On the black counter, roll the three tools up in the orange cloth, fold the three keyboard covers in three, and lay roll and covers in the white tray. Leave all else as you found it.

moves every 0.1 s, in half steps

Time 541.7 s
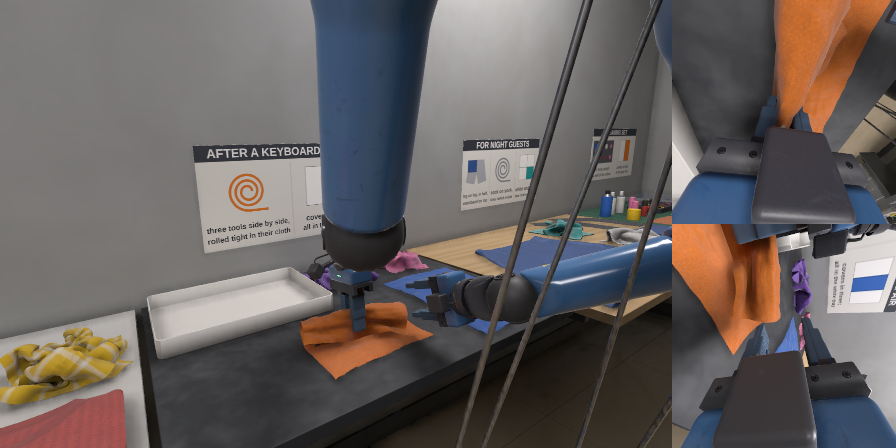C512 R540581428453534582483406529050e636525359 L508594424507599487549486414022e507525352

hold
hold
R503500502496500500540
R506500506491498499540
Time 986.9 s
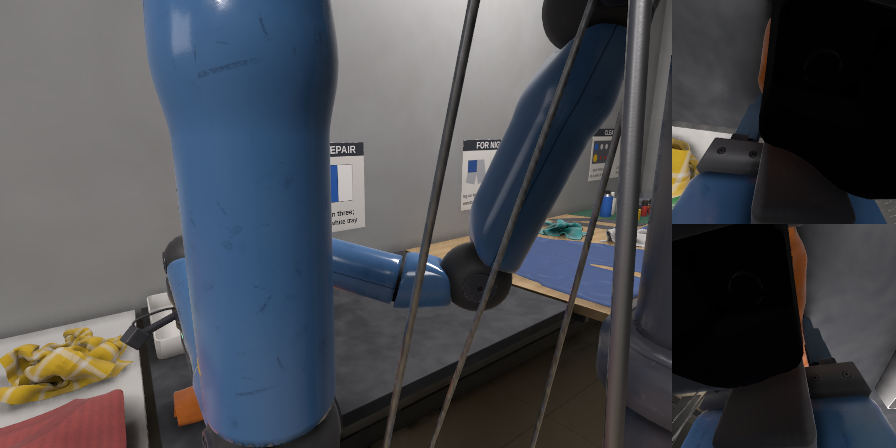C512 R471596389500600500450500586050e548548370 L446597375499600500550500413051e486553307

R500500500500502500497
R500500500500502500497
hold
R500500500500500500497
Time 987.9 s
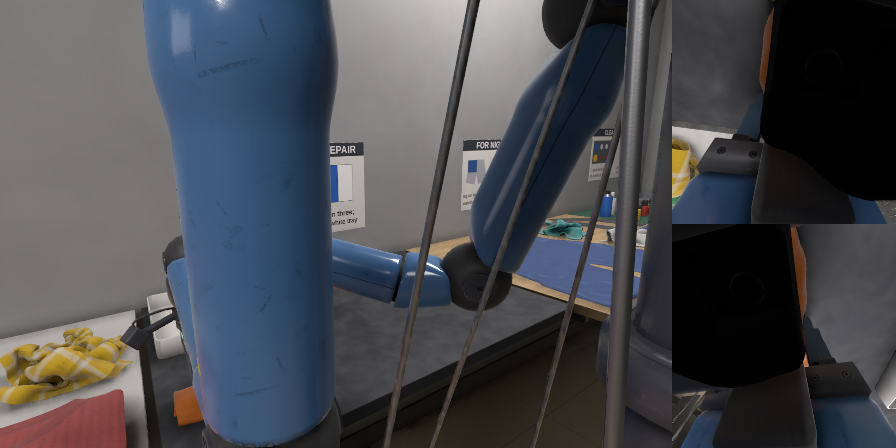C512 R471596389500600500450500586050e548548370 L446597375499600500550500413050e486553307

R500500500500502500497
R500500500500502500497
R500500500500500500497
R500500500500500500497 L500498500
R499496502500500500497 L500494500
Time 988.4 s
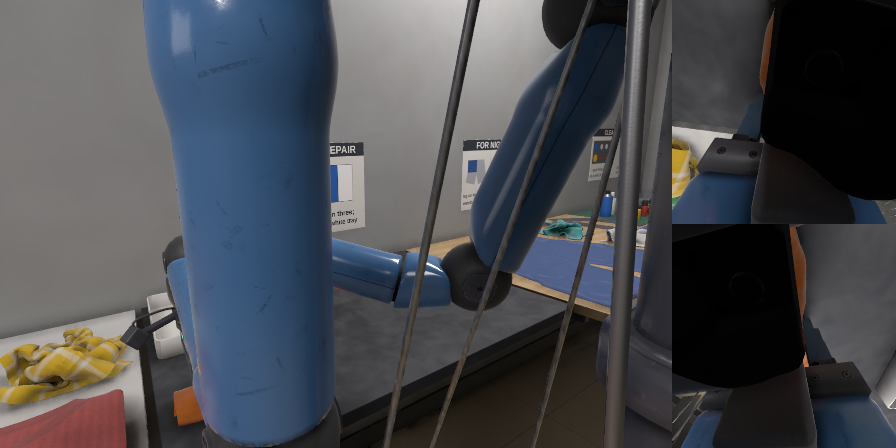C512 R471596389500600500450500587050e548548370 L446597375499600500550500414050e486553307

R499490502502500501497 L499490502
R498480503503500502497 L498482503502500501500
R496472507505500503497 L499472506505500503500
R496466511505500503497 L497466512505500503500
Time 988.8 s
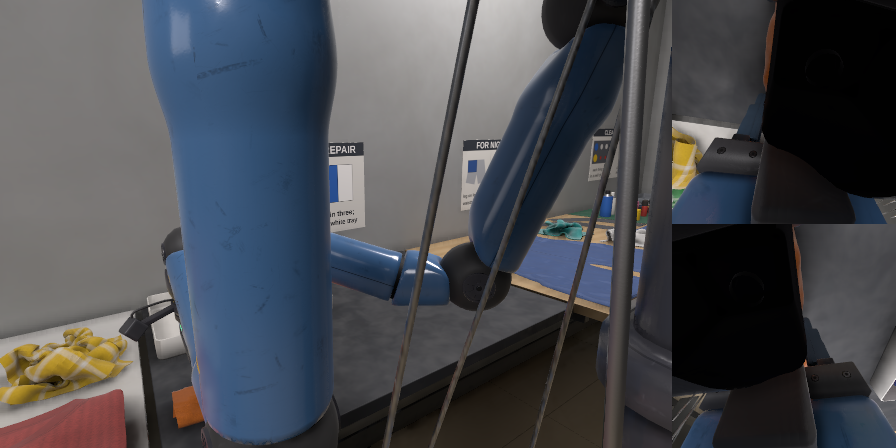C512 R471593390499600502450498586047e548547370 L446593376498600502550503414050e486553307

R497464517505500503497 L495466516505500503500
R494470522505500503500 L494468522505500503500
R496484514503500502496 L496482514
hold
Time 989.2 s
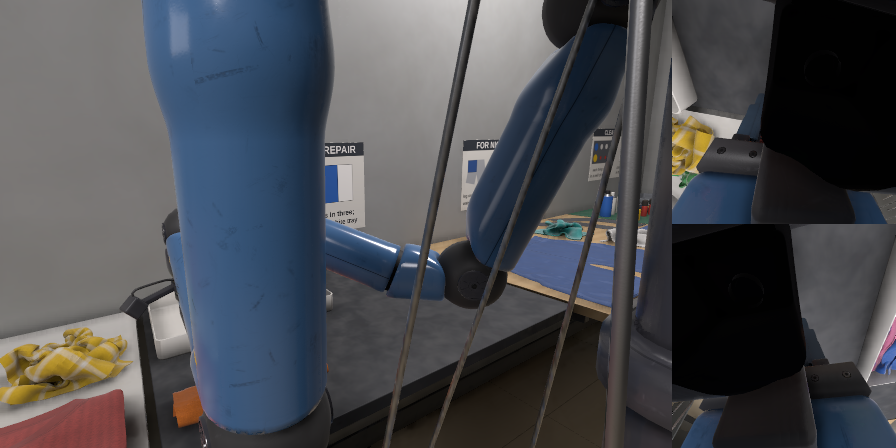C512 R470587394497600505450494586040e547547371 L445587379497600505550506414050e484553310

hold
R501500498500500500540 L501500498500500500538
R502500497500500500540 L502500497
R503502495500500500540 L503500495
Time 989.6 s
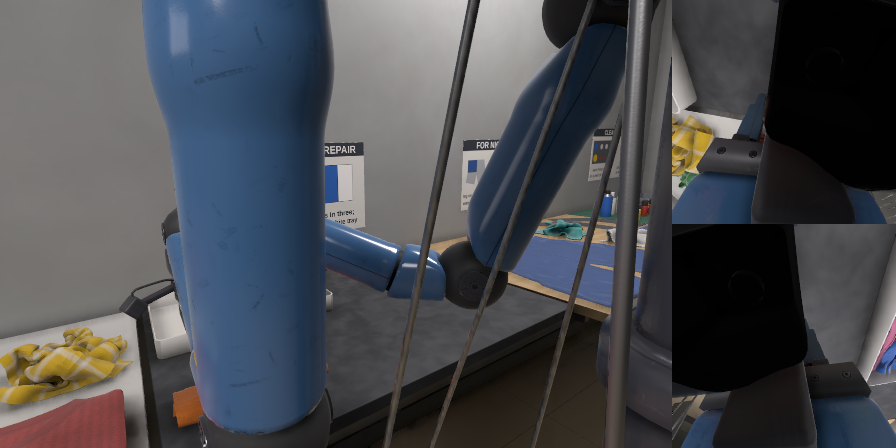C512 R470587393497600506450493586040e547547371 L445587379497600505550506414050e484553310

R501502494498500499540 L501502494
R501502494498500499540 L501502494
R502502492498500499531 L501502494
R502502492 L501502494
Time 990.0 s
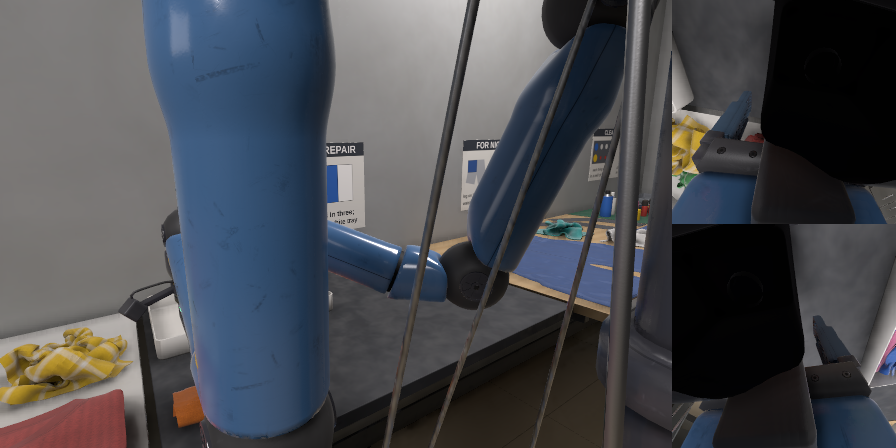C512 R470587392497600505450495586080e547547371 L445587378497600505550506414088e485553309

R502502492 L504502493
R503504495 L504504493
R503506495498500499500 L501506494498500499500
R502514497 L499514497
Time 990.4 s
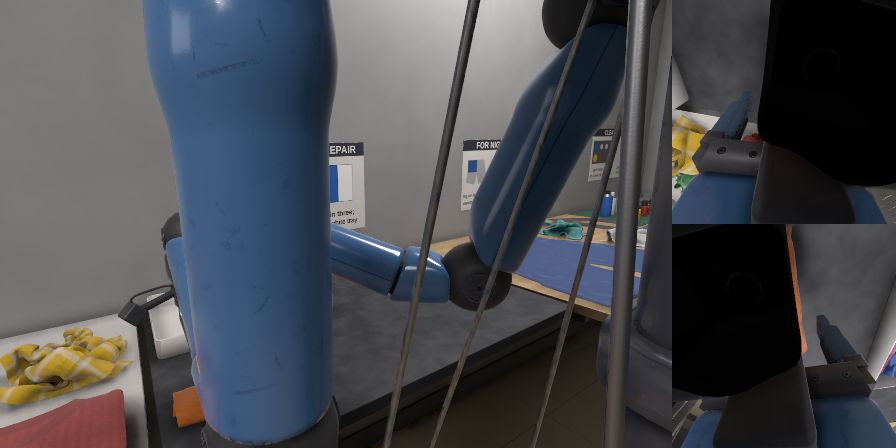C512 R471588390498600504450495586088e548547370 L446588376497600504550505414088e486553307

R501522498498500499500 L500520500498500499500
R501526498497500498500 L501524498497500498500
R500526500497500498500 L501526498497500498500
R500526500 L500526500497500498500
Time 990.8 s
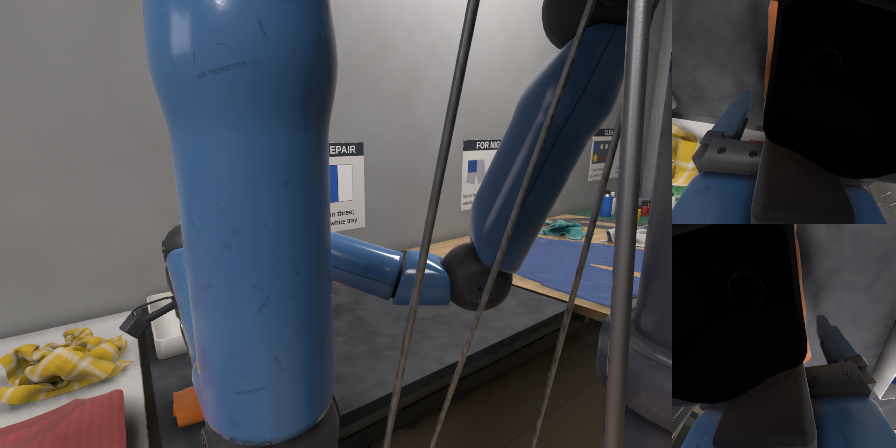C512 R471594390499600502450498586088e548548370 L446593376498600502550503414088e486553307

R500524500498500499500 L500526500497500498500
R500520500 L500520500
R500514500498500499500 L500514500498500499500
R500508500 L500508500
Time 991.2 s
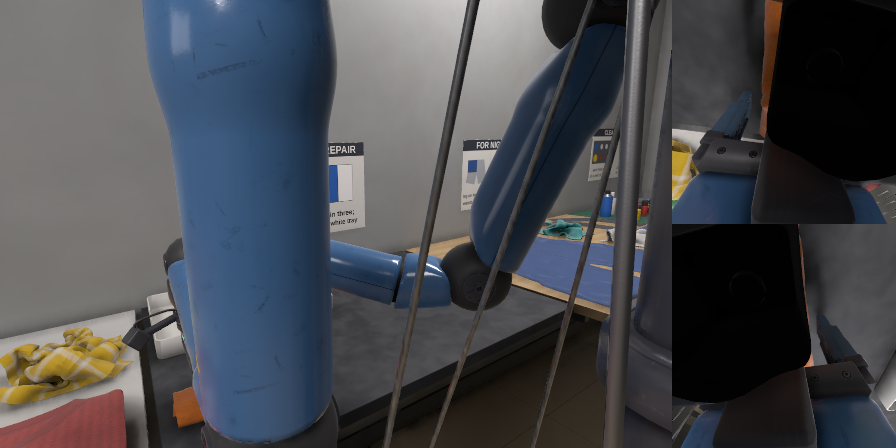C512 R471598390500600501450500586088e548548371 L446598376500600500550500414088e486553308

hold
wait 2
R501500498500500500496
hold
L500498500500500500497
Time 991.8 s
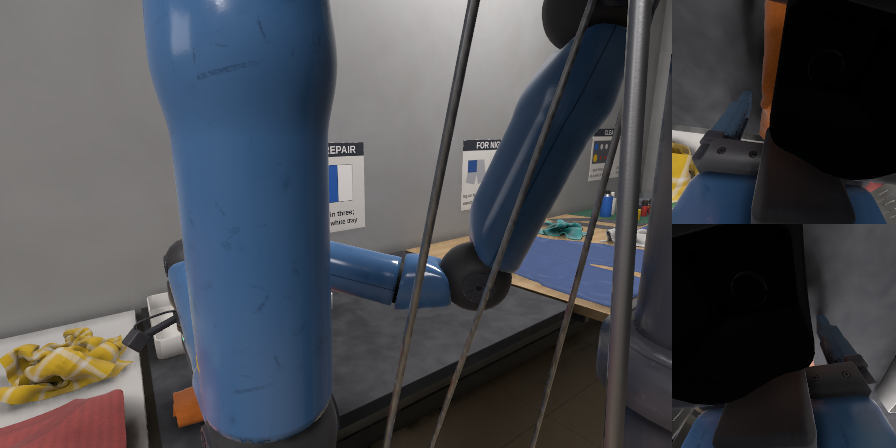C512 R471599390500600500450500586086e548547371 L446599376500600500550500414088e486553308

R500498500500500500497 L500500500500500500497
R500498500500500500497 L500500500
R500500500500500500497 L500500500500500500497
R500500500500500500496
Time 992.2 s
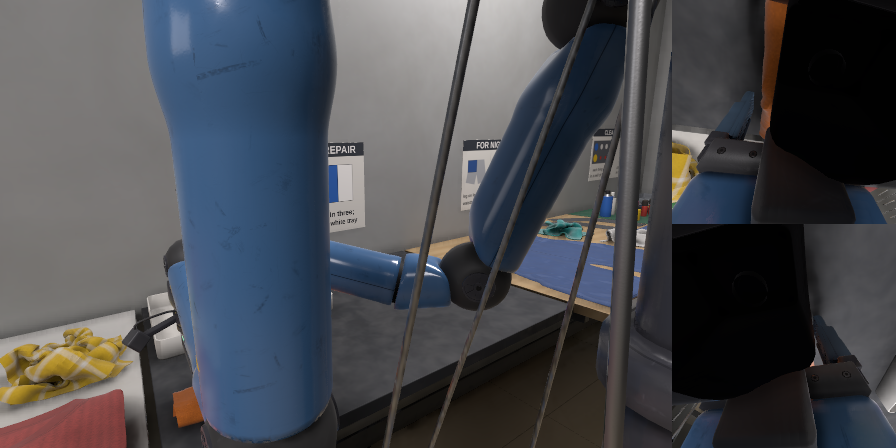C512 R471599390500600500450500586080e548547371 L446599376500600500550500414082e486553308

hold
R500500500500500500497 L500498500500500500497
L501498498500500500497
R500500500500500500496 L500500500500500500497
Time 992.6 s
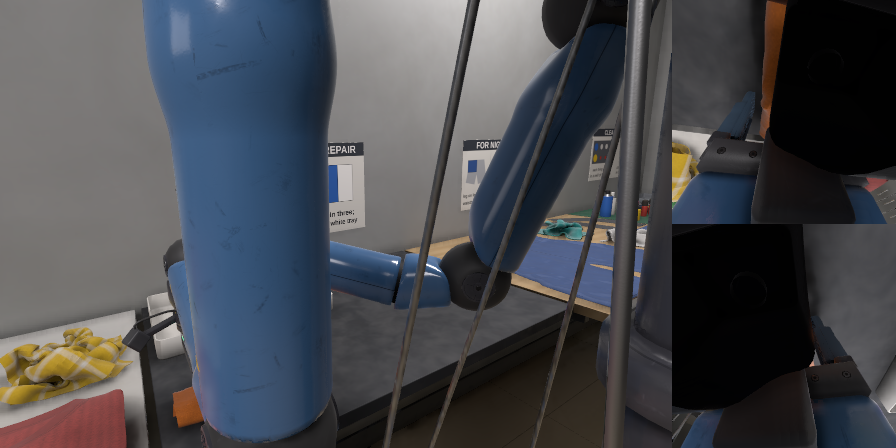C512 R471599390500600500450500586074e548547371 L446598376500600500550500413079e486553308

L500500500
hold
R500498500500500500497 L500500500500500500497
R500498500500500500497 L500500500500500500497
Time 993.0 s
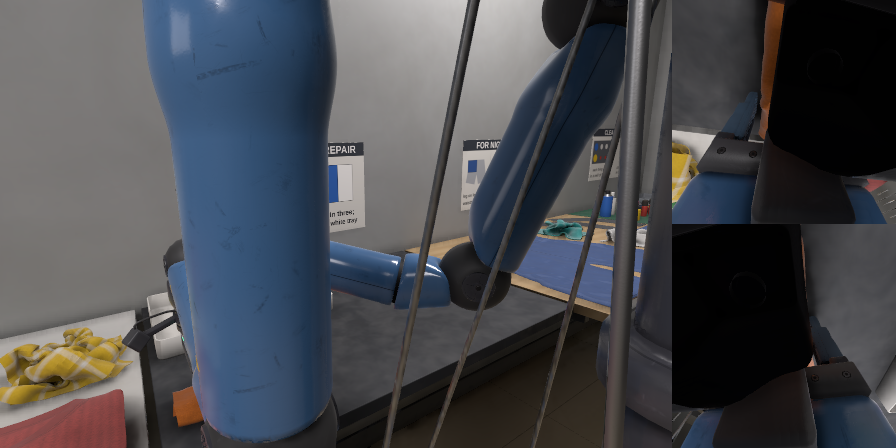C512 R471599390500600500450500586067e548547371 L446599376500600500550500413073e486553308

R500500500500500500497 L500498500500500500497
hold
R500500500500500500497
hold
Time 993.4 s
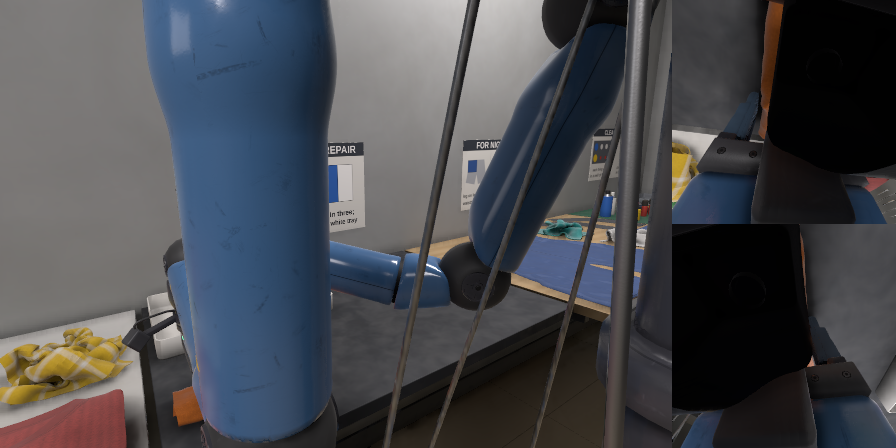C512 R471599390500600500450500586064e548547371 L446598376500600500550500413070e486553308

R501498498500500500497 L502500501500500500497
hold
R502500501500500500497 L500500500500500500497
R500500500500500500497
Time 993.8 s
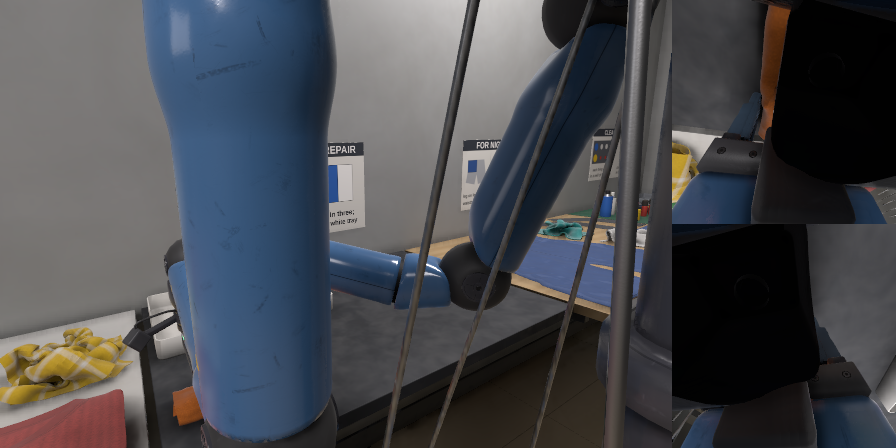C512 R471599390500600500450500586064e548547371 L446598376500600500550500414064e486553308

R500500500
R500500500500500500497
hold
R500500500500500500497
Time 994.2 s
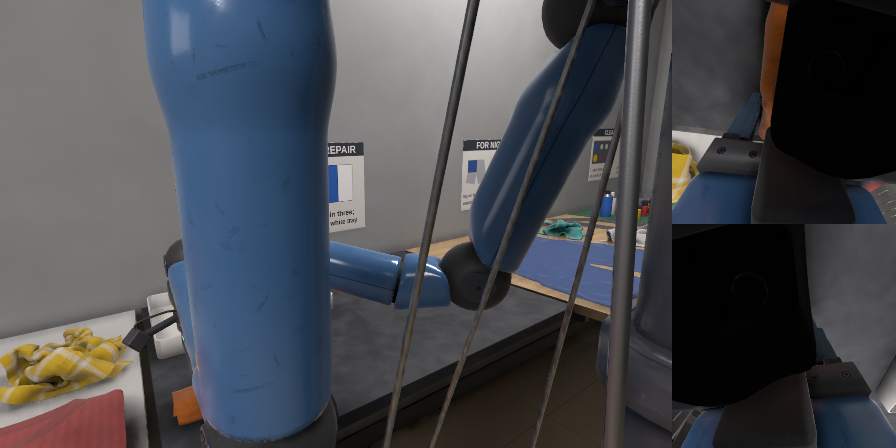C512 R471599390500600500450500586058e548547371 L446599376500600500550500414064e486553308

hold
hold
R500498500500500500497 L501500498500500500497
R500498500500500500497
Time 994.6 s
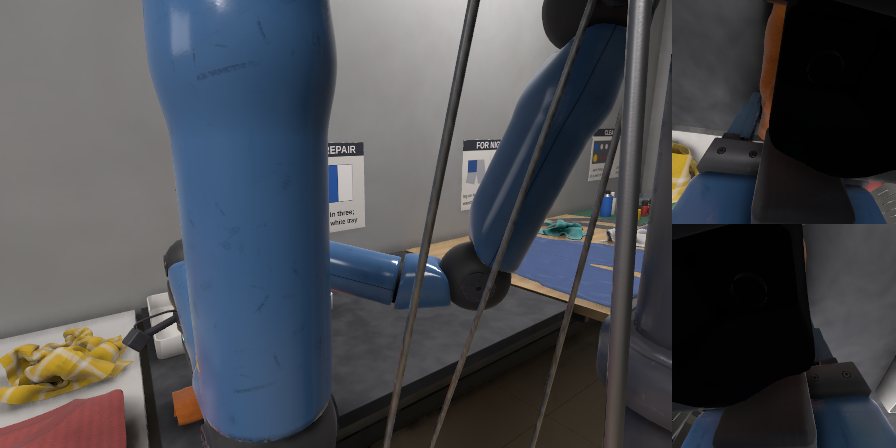C512 R471599390500600500450500586052e548547371 L446599376500600500550500414064e486553308

R500500500500500500497 L500500500500500500497
L500498500500500500497
R500500500500500500497 L500498500500500500497
hold
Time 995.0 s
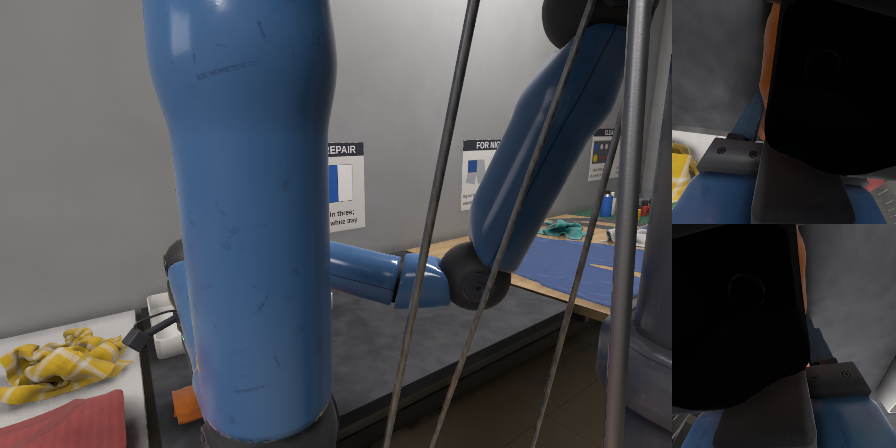C512 R471599390500600500450500586052e548547371 L446598376500600500550500414058e486553308

R500500500500500500497 L500500500500500500497
R500500500500500500497
hold
hold
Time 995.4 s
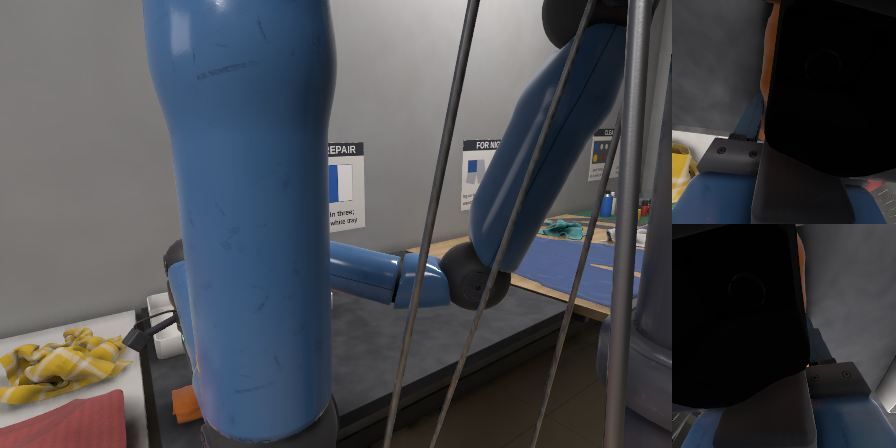C512 R471599390500600500450500586050e548547371 L446598376500600500550500414055e486553308

hold
hold
R501498498500500500497 L500500500500500500497
R501498498500500500497
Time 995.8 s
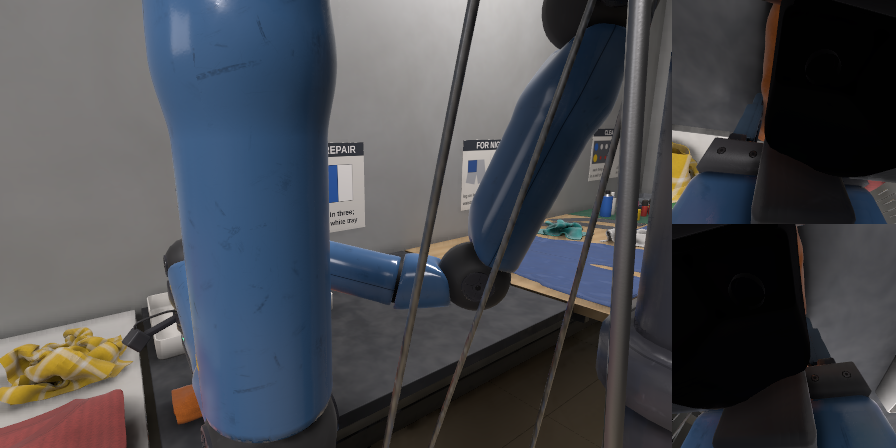C512 R471599390500600500450500586049e548547371 L446599376500600500550500414055e486553308

R500500500500500500497 L500500500502500501497
R500500500500500500497 L500500500502500501497
R500498500500500500497 L500498500500500500497
R500500500500500500497
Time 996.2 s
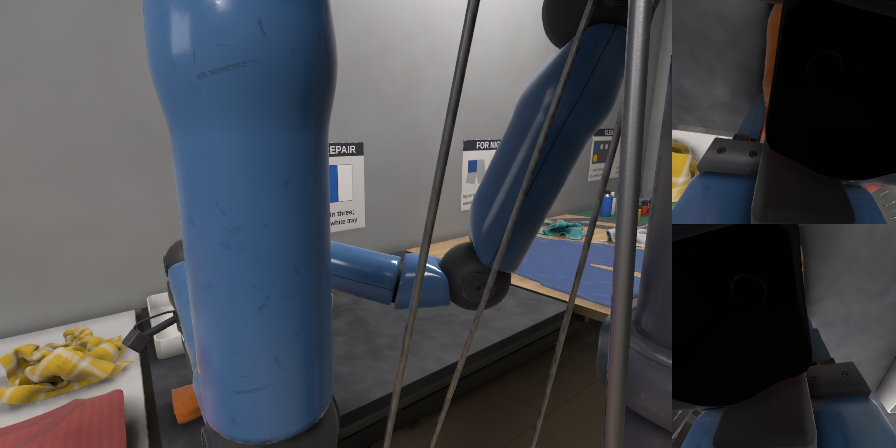C512 R471599390500600500450500586048e548547371 L446598376499600500550501414049e486553308

hold
R500498500500500500497
hold
R500500500499500502497
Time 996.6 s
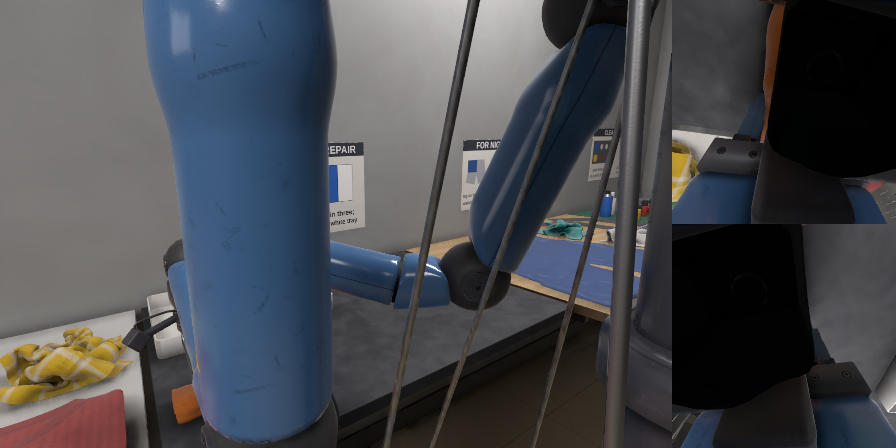C512 R471599390501600500450500586048e548547371 L446598376500600500550500414049e486553308

R500500500499500502497 L501500498500500500497
R500500500500502500497 L501500498500500500509
L500500500
hold
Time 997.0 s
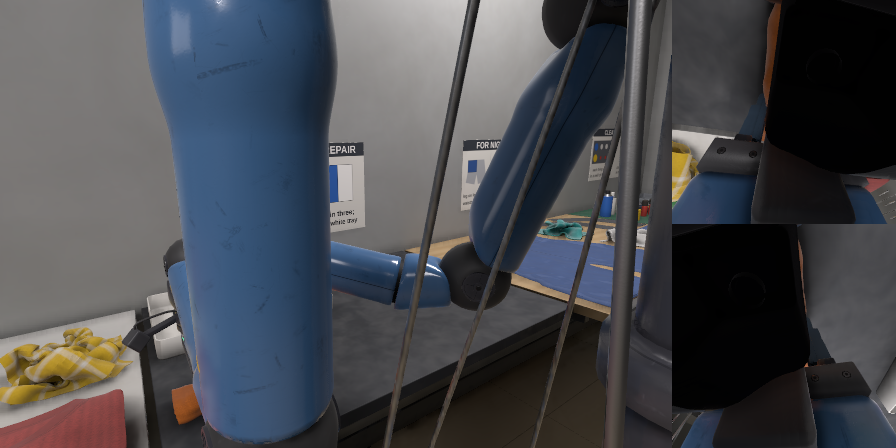C512 R471599390500600500450500587048e548547371 L446598376499600500550501414046e486553308

R500498500500500500500
R502498501500500500497
R502500501500500500497
R500500500
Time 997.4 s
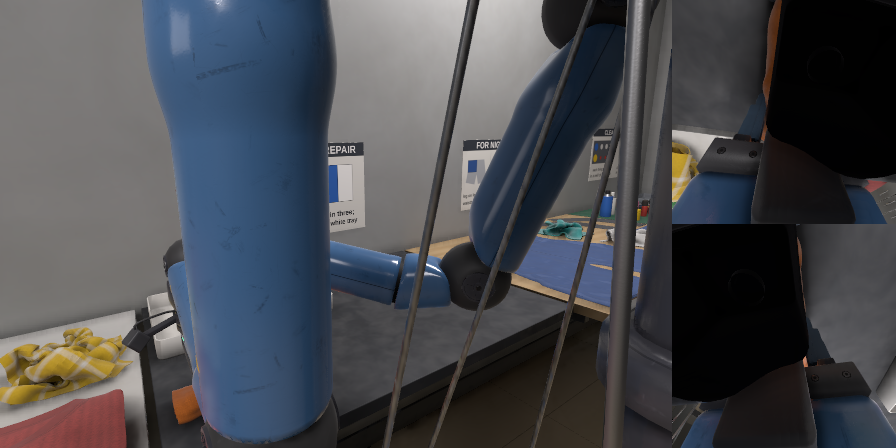C512 R471599390500600500450500587048e548547371 L446599376500600500550500414048e486553308

hold
R500500500500500500497
R500500500500500500497
R500498500500500500497
hold
R500500500500500500497
R500500500500500500497 L500500500500500500497
L500500500500500500496
L500500500500500500508
hold
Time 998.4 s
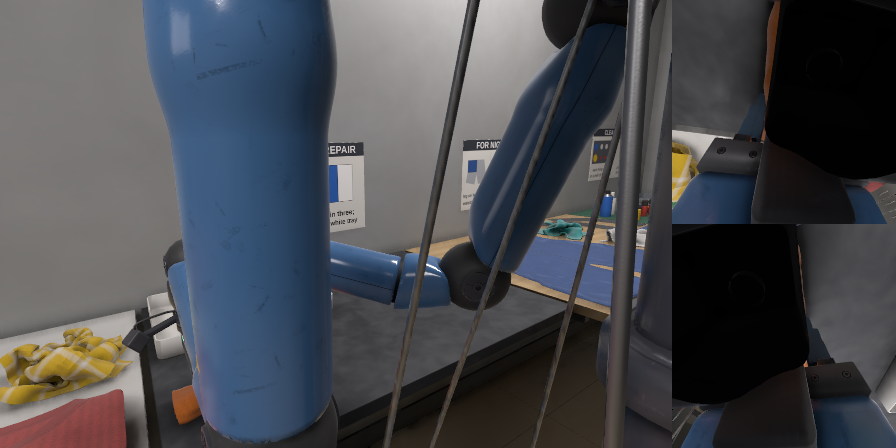C512 R471599390500600500450500586048e548547371 L446599376500600500550501414045e486553308

hold
R500500500500500500497 L501500498
hold
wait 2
R500496500 L500498500
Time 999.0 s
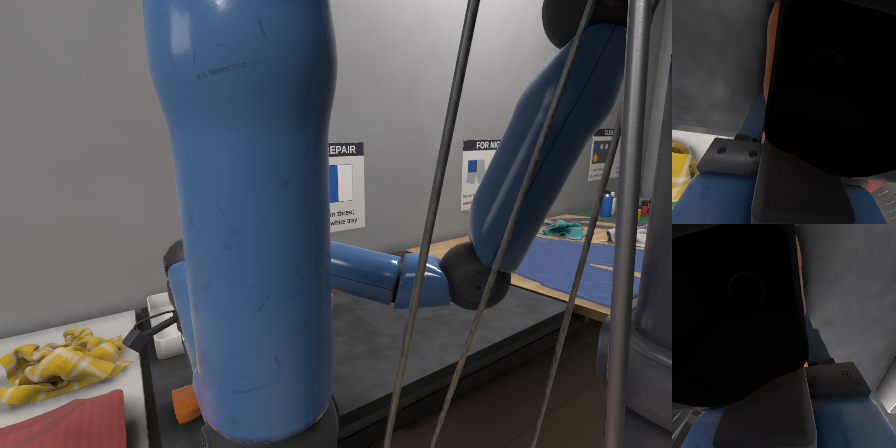C512 R471599390500600500450500586048e548547371 L446599376500600500550500414046e486553308

R500494500 L500494500
R499490502502500501500 L500490500
R499486502 L499488502
R500486500 L499486502
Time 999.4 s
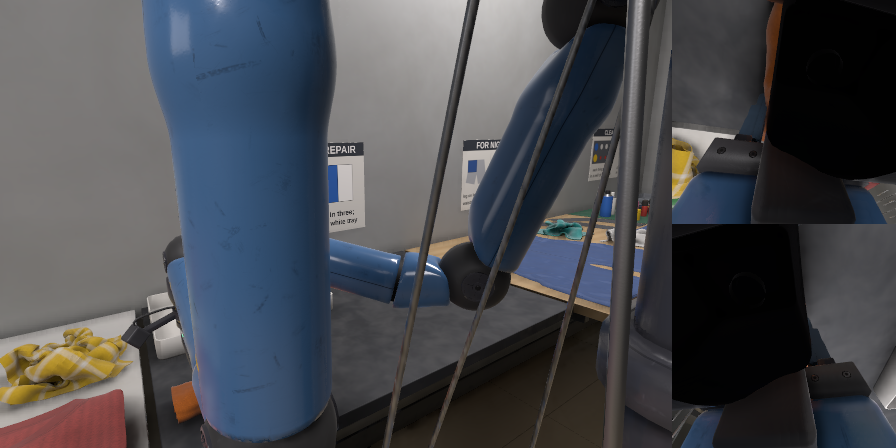C512 R471597390500600501450499587048e548547371 L446597376500600500550500414046e485553308

R499486502 L499484502502500501500
R499484502 L499484502
R499484502502500501500 L500486500
R499484502 L500486500
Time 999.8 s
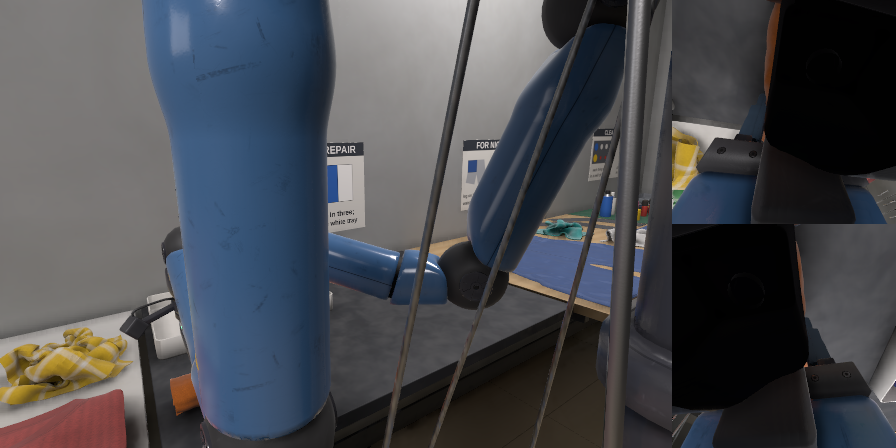C512 R471594391500600501450499587048e547547371 L445593376499600501550501414046e485553308

R500486500 L500486500
R500488500 L499490502502502501500
L499494502
R500496500 L500496500500500500500
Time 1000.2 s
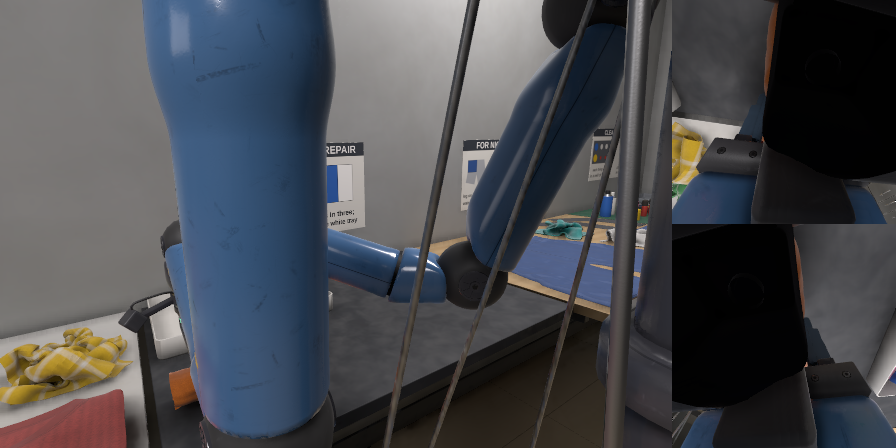C512 R471591391500600502450498587048e547547371 L445591377499600502550502413046e485553309

R500498500499498502497
hold
R500500500500500500500
R500498500500500500497
R500498500
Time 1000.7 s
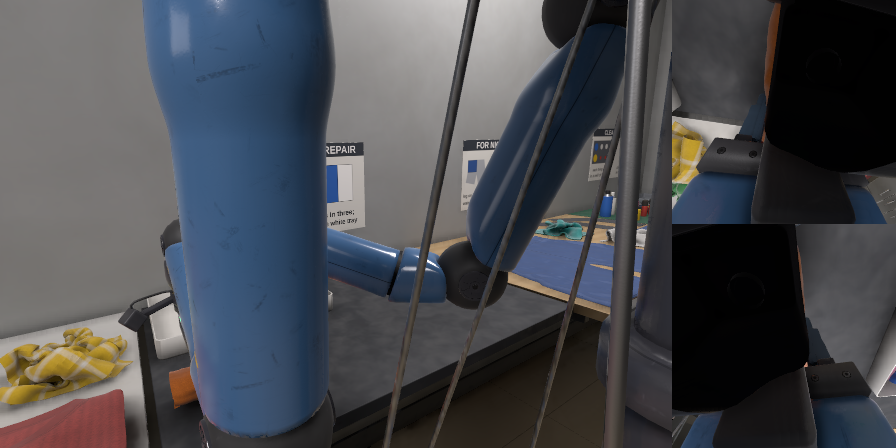C512 R471591391499600502450498587048e547547371 L445591377499600501550502413046e485553309

hold
R500500500500500500497
R500500500500500500497
hold
R500498500502500501497
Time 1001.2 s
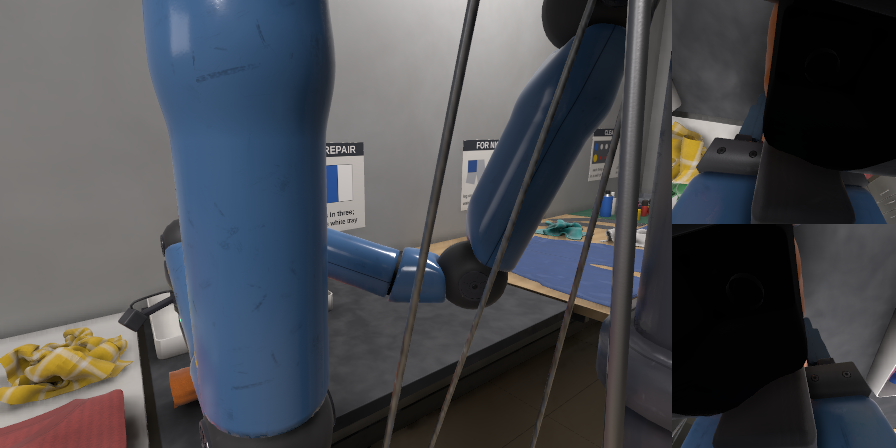C512 R471591391500600502450498587048e547547371 L445591377499600501550502413046e485553309

hold
hold
R500498500499500502497
R500500500499500502497
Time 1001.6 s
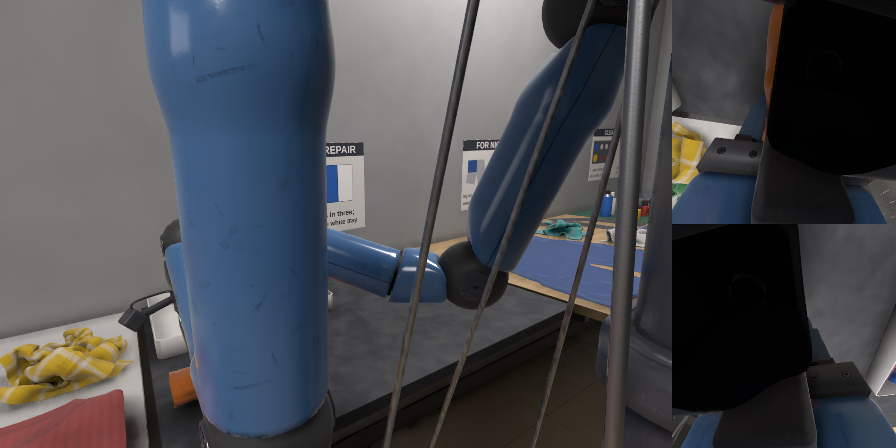C512 R470591391499600502450498587048e547547371 L445591377499600501550502413046e485553309

hold
hold
hold
R501498498500500500497
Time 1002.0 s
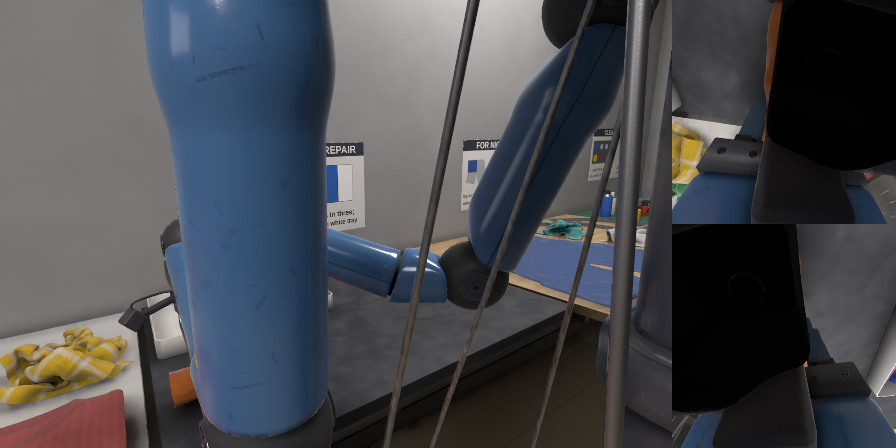C512 R470591391499600502450498587048e547547371 L445591377499600501550502413046e485553309

R501498498500500500497
R500498500
hold
hold
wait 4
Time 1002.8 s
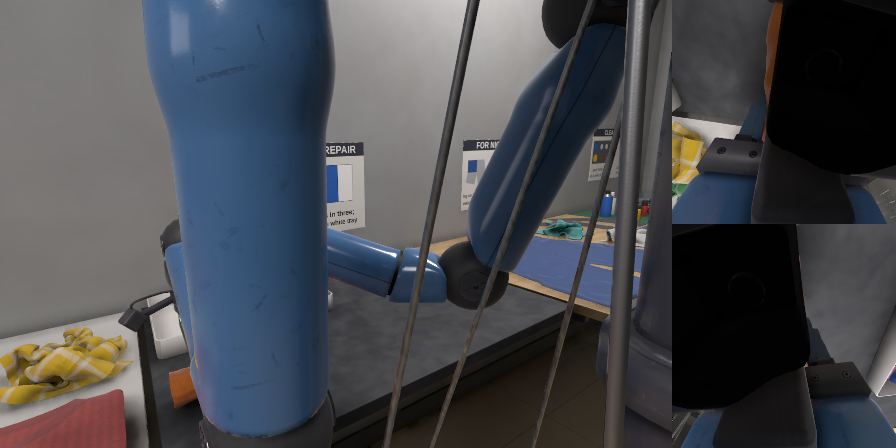C512 R471591391499600502450498587048e547547371 L445591377499600501550502413046e485553309

hold
hold
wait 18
R501496503 L501496503
R500492507 L500492507502500501500
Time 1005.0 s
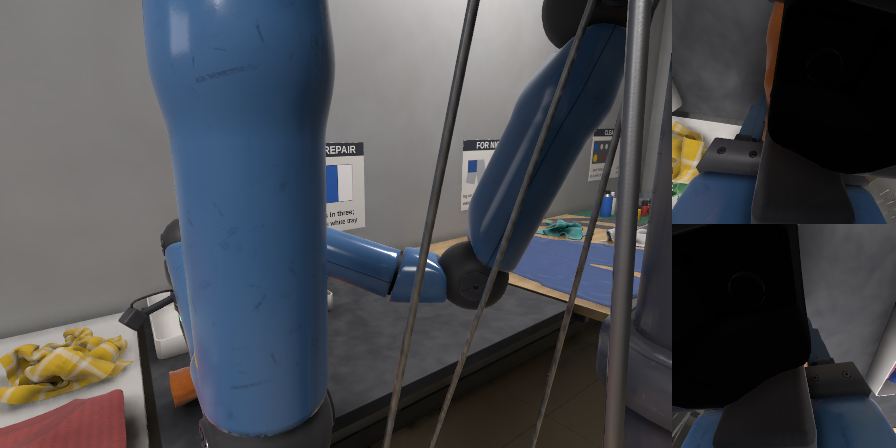C512 R471591391499600502450498587048e547547371 L445590377499600502550502413046e485553309

R498484515503498502500 L498486515503500502500
R496478523505498503500 L496480523505500503500
R495472529505500503500 L495472529505500503500
R493466535507500504500 L493466535507500504500
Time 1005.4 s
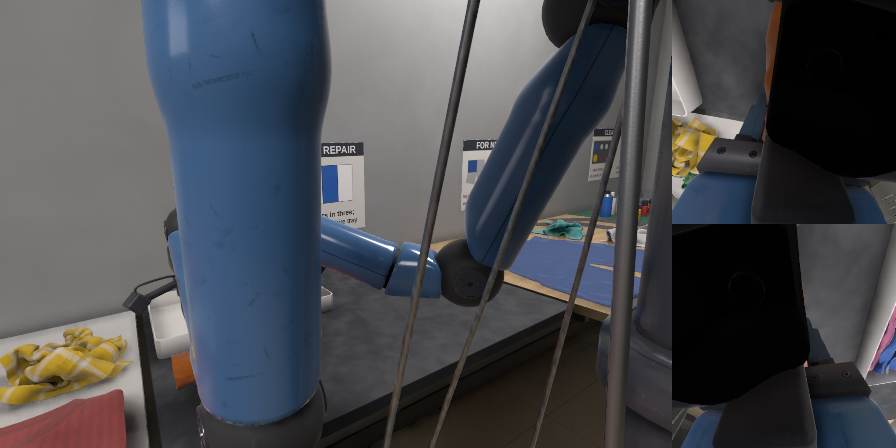C512 R470587396497600505450494586048e546547372 L445586381497600505550505414046e483553312

R493466540507500504500 L495468541507500504500
R495470541505500503500 L496470542505500503500
R497474545503500502500 L497474545503502502500
R498476547503500502500 L498478547503502502500
